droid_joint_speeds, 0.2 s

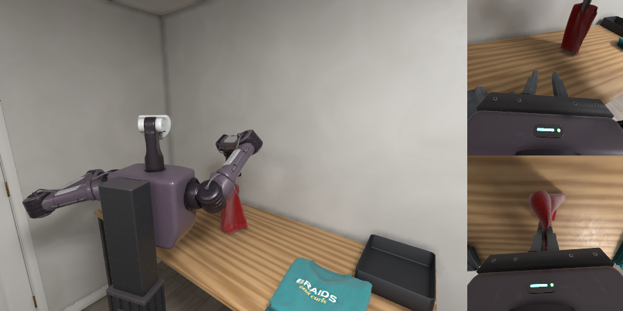R joints 127 19 -125 82 -74 38 -16, 551 -132 261, 0 0 -100, -28 -96 0, 8. L joints 111 128 -108 128 -46 33 -124, 385 336 242, 61 -67 -42, -74 -67 0, 29. Torso joints 714. Base. Camera -692 -573 779, 92 31 -24, 32 -95 0

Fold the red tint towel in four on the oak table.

[0.18, 0.13, 0.03, 0.16, 0.07, -0.03, 0.47, 0.96, 0.00, 0.01, 0.01, 0.01, -0.01, 0.00, 0.01, 0.74, -0.002, 0.000, 0.000, 0.00]
